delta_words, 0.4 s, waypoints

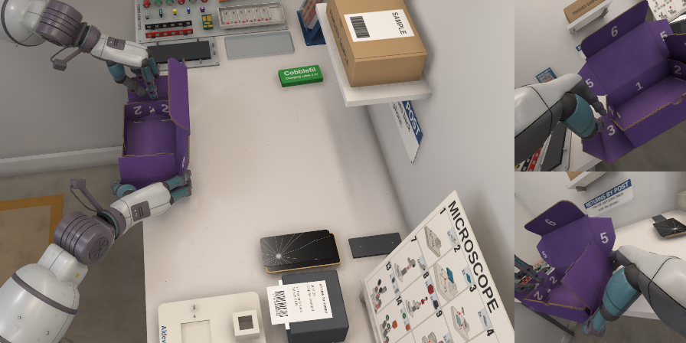R -234 1096 779, -9 58 81, 99 -3 13, 119, tips 22 -16 149, 29 138 147, 7 129 155. L -267 1060 1025, 28 96 -6, -96 28 -2, 0, tips 18 -44 150, 30 -72 157, 9 -54 85. Base. Camera 1132, 0 81 59, 100 0 0

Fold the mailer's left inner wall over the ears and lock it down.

R down 2 tipaway 0 close 4t497504501i500496502m500489501 L left 2 down 26 near 14 open 57t502540502i494460499m500500508 B501500500
